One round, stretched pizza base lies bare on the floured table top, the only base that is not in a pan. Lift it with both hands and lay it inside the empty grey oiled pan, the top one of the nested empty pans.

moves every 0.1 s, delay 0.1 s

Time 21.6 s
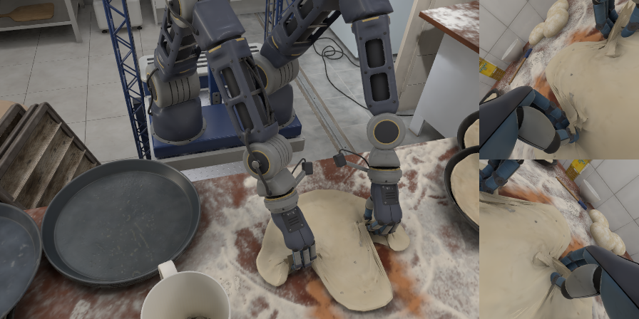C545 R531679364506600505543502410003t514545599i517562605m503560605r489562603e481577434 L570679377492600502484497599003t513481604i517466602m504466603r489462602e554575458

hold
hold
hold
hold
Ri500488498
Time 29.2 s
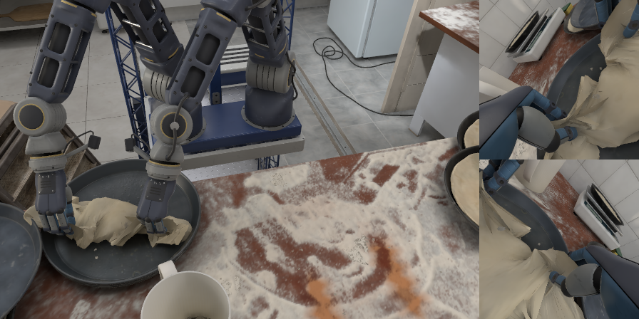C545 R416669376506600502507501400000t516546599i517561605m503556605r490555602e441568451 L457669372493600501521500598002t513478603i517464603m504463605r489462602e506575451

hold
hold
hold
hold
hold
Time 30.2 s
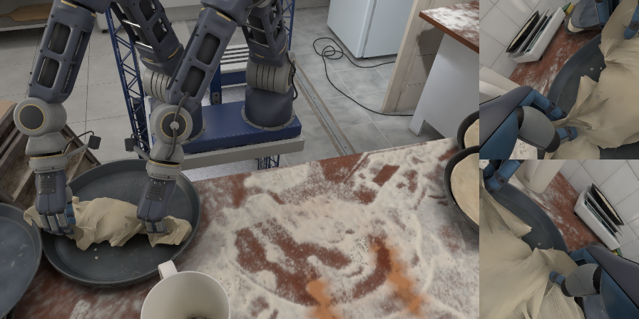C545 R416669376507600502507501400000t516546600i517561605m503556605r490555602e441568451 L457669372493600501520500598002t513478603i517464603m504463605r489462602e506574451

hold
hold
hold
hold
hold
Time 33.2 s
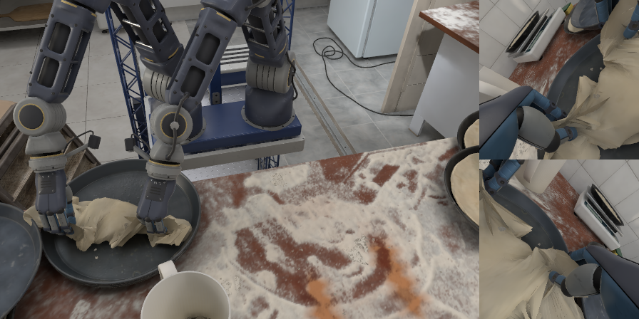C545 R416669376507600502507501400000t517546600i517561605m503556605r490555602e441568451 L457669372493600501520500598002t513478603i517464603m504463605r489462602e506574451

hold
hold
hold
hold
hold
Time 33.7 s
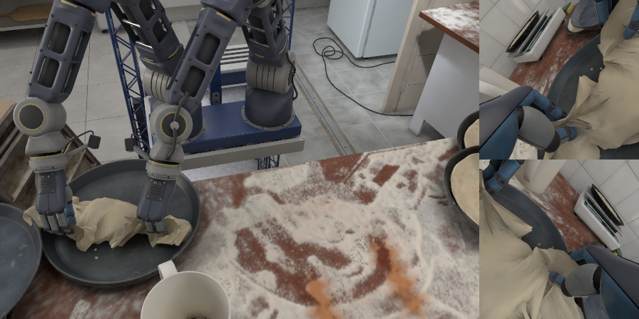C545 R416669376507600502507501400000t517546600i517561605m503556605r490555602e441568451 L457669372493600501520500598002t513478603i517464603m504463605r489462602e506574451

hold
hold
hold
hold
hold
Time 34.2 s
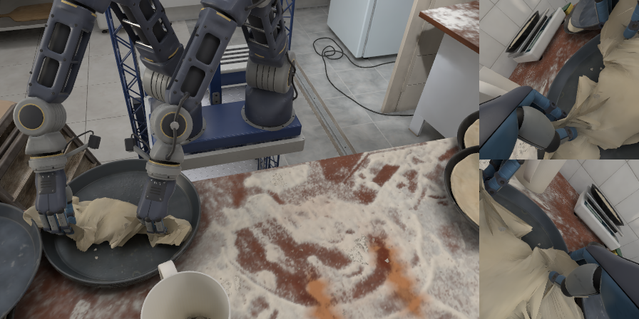C545 R416669376507600502507501400000t517546600i517561605m503556605r490555602e441568451 L457669372493600501520500598002t513478603i517464603m504463605r489462602e506574451

hold
hold
hold
hold
hold
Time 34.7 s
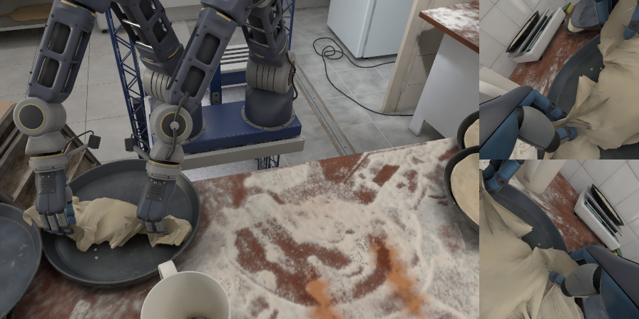C545 R416669376507600502507501400000t517546600i517561605m503556605r490555602e441568451 L457669372493600501520500598002t513478603i517464603m504463605r489462602e506574451

hold
hold
hold
hold
hold
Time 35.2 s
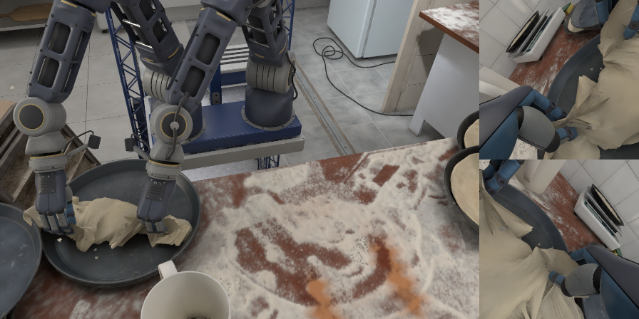C545 R416669376507600502507501400000t517546600i517561605m503556605r490555602e441568451 L457669372493600501520500598002t513478603i517464603m504463605r489462602e506574451

hold
hold
hold
hold
hold
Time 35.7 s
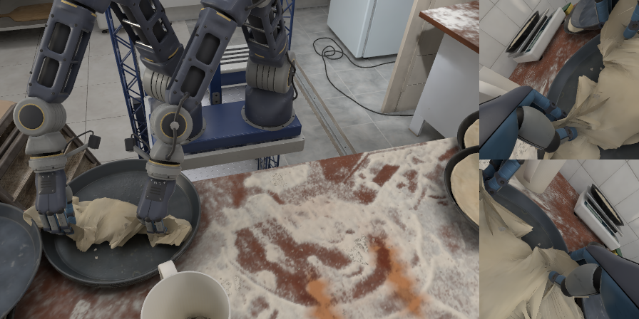C545 R416669376507600502507501400000t517546600i517561605m503556605r490555602e441568451 L457669372493600501520500598002t513478603i517464603m504463605r489462602e506574451

hold
hold
hold
hold
hold
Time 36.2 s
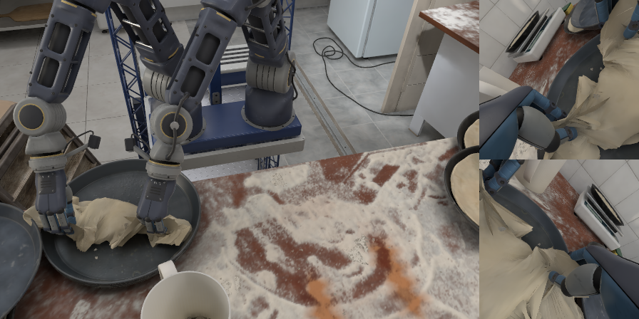C545 R416669376507600502507501400000t517546600i517561605m503556605r490555602e441568451 L457669372493600501520500598002t513478603i517464603m504463605r489462602e506574451

hold
hold
hold
hold
hold
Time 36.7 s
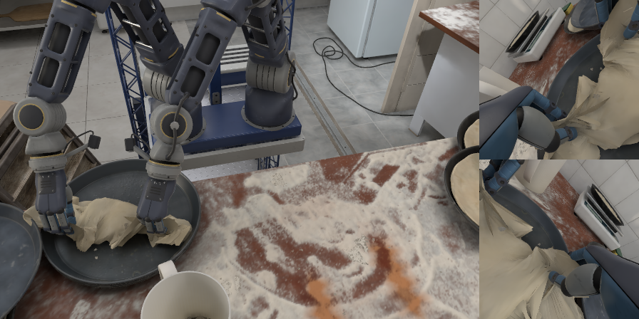C545 R416669376507600502507501400000t517546600i517561605m503556605r490555602e441568451 L457669372493600501520500598002t513478603i517464603m504463605r489462602e506574451

hold
hold
hold
hold
hold
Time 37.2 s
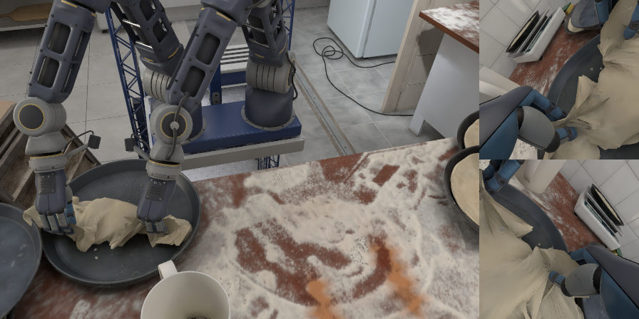C545 R416669376507600502507501400000t517546600i517561605m503556605r490555602e441568451 L457669372493600501520500598002t513478603i517464603m504463605r489462602e506574451

hold
hold
hold
hold
hold
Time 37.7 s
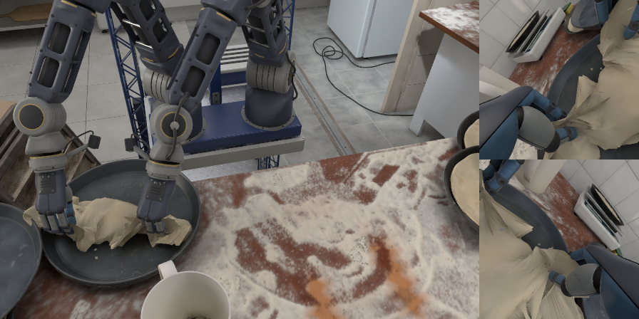C545 R416669376507600502507501400000t517546600i517561605m503555605r490555602e441568451 L457669372493600501520500598002t513478603i517464603m504463605r489462602e506574451

hold
hold
L500500501t503476491
Lt502485496i500502499m499497500r499491503
Lt500507502i501476505m498473504r498473504
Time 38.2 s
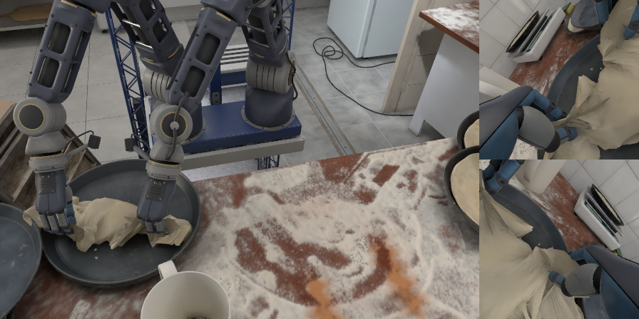C545 R416669376507600502507501400000t517546600i517561605m503555605r490555602e441568451 L457669372493600501520500598002t513478603i517464603m504463605r489462602e506575451

Lt500522502i502457503m499461502r498460501
Lt500527501i500461501m500461499r501466498
Lt500523499i498477498m501477497
Lt500511499i499488498m501488498r502491497
Li499494499
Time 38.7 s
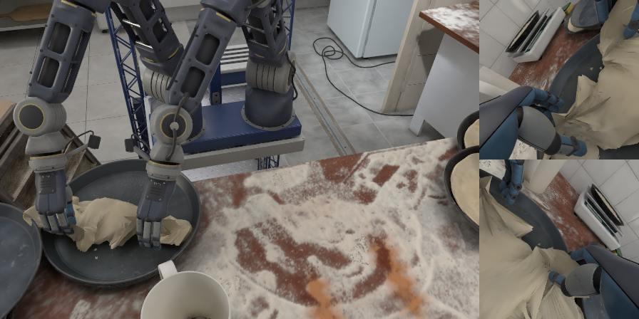C545 R416669376507600502507501400000t517546600i517561605m503555605r490555602e441568451 L457669372493600501520500598065t513500605i518423606m503422606r488420604e505575451

hold
Rt499515491
hold
hold
hold
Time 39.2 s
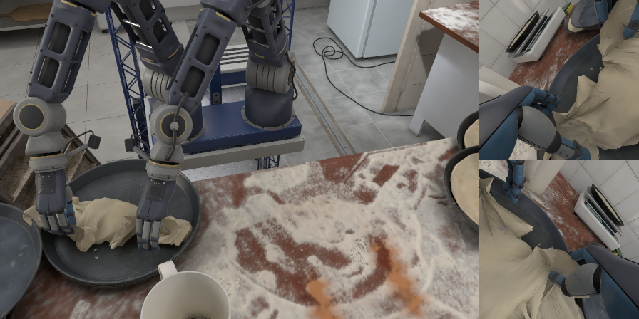C545 R416669376507600502507501400000t517546600i517561605m503555605r490555602e441568451 L457669372493600501520500598075t513505605i517417605m504417606r489417602e505575451

hold
hold
hold
L500498501
L501487501
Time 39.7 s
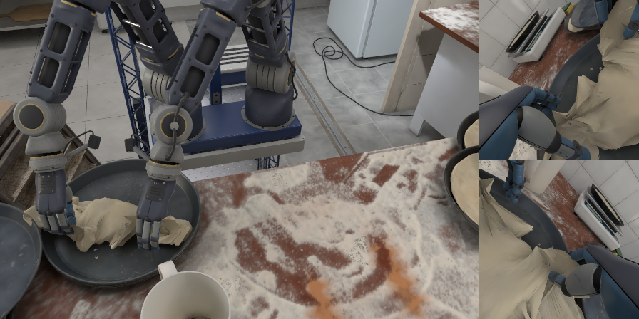C545 R416669376507600502507501400000t517546600i517561605m503556605r490555602e441568451 L457669372493600501520500598075t513505605i517417605m504417606r489417602e505575451

R501498501 L502474501
R503487502 L503460502
R504474503 L504451502
R507461504i500487497m500492497 L508448504499500500500
R511452504 L514450506498499500500
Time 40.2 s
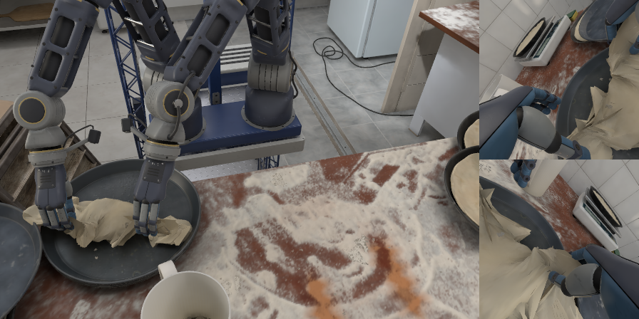C545 R417664376507600502507501400000t517546600i517560605m503556605r490555602e443566454 L458654372493600501520500598075t513505605i517417605m504417606r489417602e512571456

R516449506 L524455509496498501500
R521450507m501491497r500499500 L532461511495497501500
R526453509t500516490 L539468514495496501500
R530455509 L543474515494495501500
R533458510 L546478516493495501500
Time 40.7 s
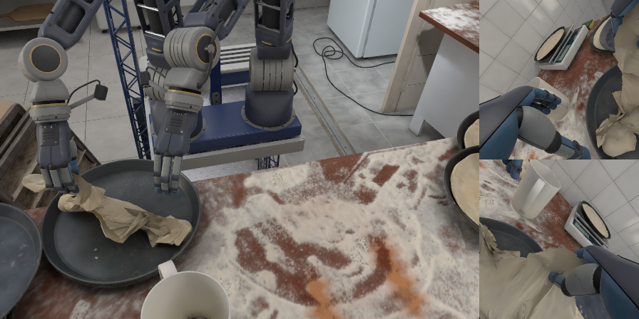C545 R426639379506600502507501400000t517545600i517559605m503555605r490555602e453562471 L472632377492599494516507598075t513505605i517417605m504417606r489417602e519564474

R533462511 L547481517493495501500
R524484513 L548484517493495500500
R511509514 L548486517493495500500
R496530512 L548488518492494500500
R485541510 L548489520492494500500
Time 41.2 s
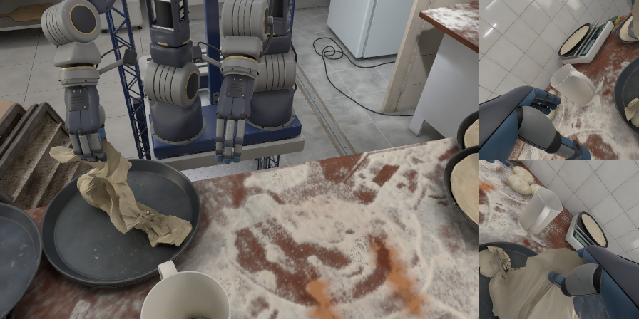C545 R439628385506600502507501400000t517545600i517559605m503555605r490554602e459562484 L497622385492598480507521598075t513505605i517417605m504417606r489417602e519562497

R480547510 L549492520492493500500
R480548511 L549494520492493500500
R482548514 L549496520492493500500
R483547516 L547496520492493500500
R486538515 L539497517493494500500
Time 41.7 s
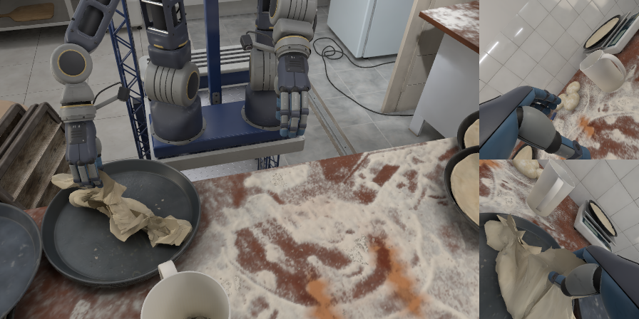C545 R430652390507600501507501400000t517545600i517559605m503555605r490554602e455562475 L523618394495593464495535593075t513505605i517417605m504417606r489417602e524564514

R490528512i500487496 L529498512495496499500
R495516507 L516499507
L506499503499499500500
Ri500487497
R501501501
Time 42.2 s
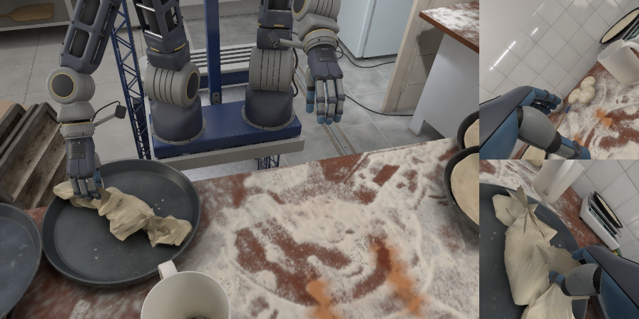C545 R426665395507600501507501400000t517546600i517560605m503555605r490554602e451563468 L537618399497590457489543590075t513505605i517417605m504417606r489417602e529566521

hold
hold
hold
hold
hold
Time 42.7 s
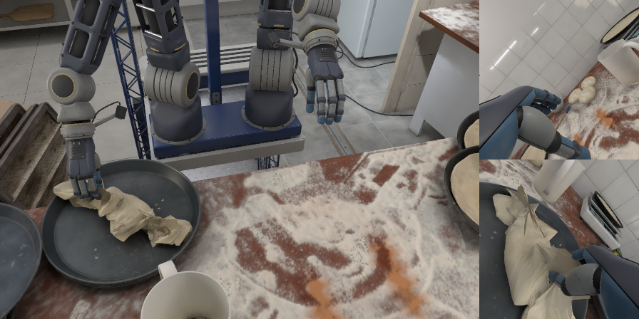C545 R426665395507600501507501400000t517546600i517560605m503555605r490554602e451563468 L537618399497590457489543590075t513505605i517417605m504417606r489417602e529566521

hold
hold
hold
hold
hold
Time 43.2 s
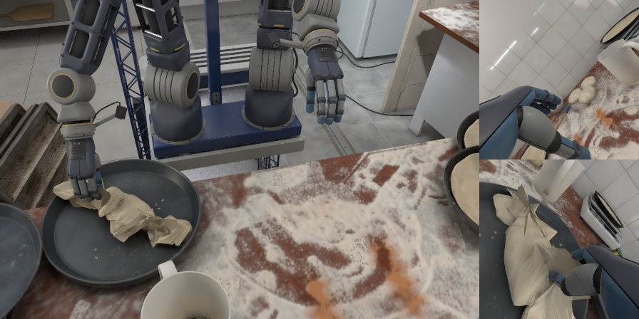C545 R426665395507600501507501400000t517546600i517560605m503555605r490554602e451563468 L537618399497590457489543590075t513505605i517417605m504417606r489417602e529566521

hold
hold
hold
hold
hold
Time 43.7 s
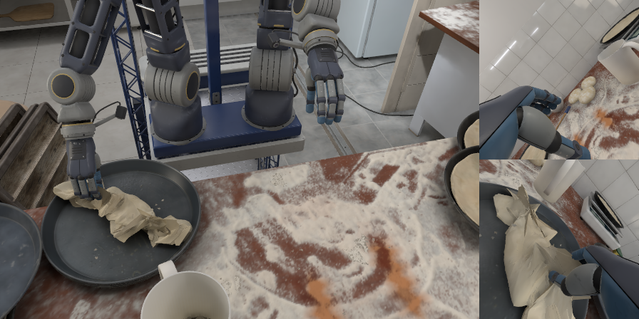C545 R426665395507600501507501400000t517546600i517560605m503555605r490554602e451563468 L537618399497590457489543590075t513505605i517417605m504417606r489417602e529566521

hold
hold
hold
hold
hold
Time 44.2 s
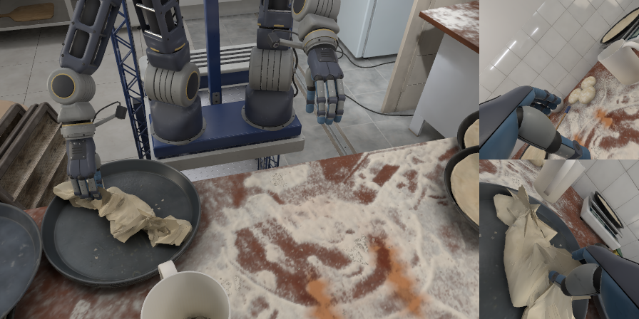C545 R426665395507600501507501400000t517546600i517560605m503555605r490554602e451563468 L537618399497590457489543590075t513505605i517417605m504417606r489417602e529566521

hold
hold
hold
hold
hold
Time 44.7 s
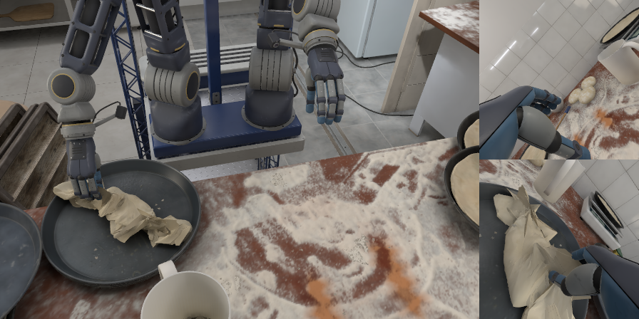C545 R426665395507600501507501400000t517546600i517560605m503555605r490554602e451563468 L537618399497590457489543590075t513505605i517417605m504417606r489417602e529566521

hold
hold
hold
hold
hold
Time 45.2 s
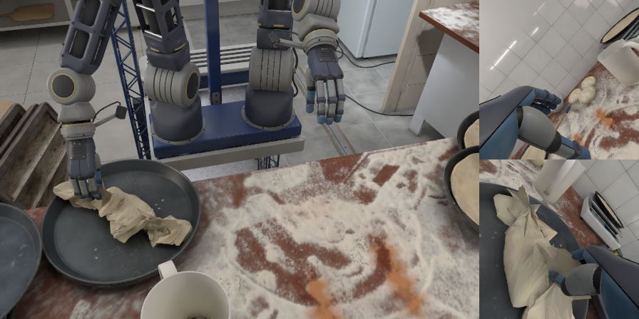C545 R426665395507600501507501400000t517546600i517560605m503555605r490554602e451563468 L537618399497590457489543590075t513505605i517417605m504417606r489417602e529566521

hold
hold
hold
hold
hold
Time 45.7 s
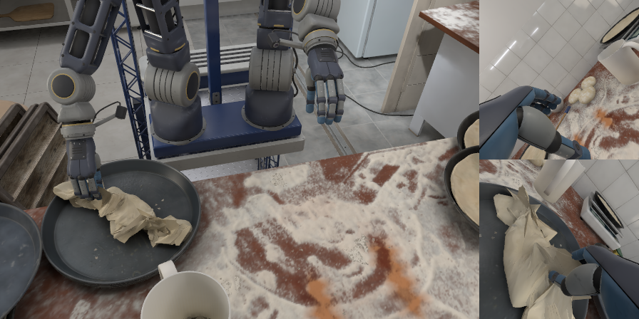C545 R426665395507600501507501400000t517546600i517560605m503555605r490554602e451563468 L537618399497590457489543590075t513505605i517417605m504417606r489417602e529566521

hold
hold
hold
hold
hold
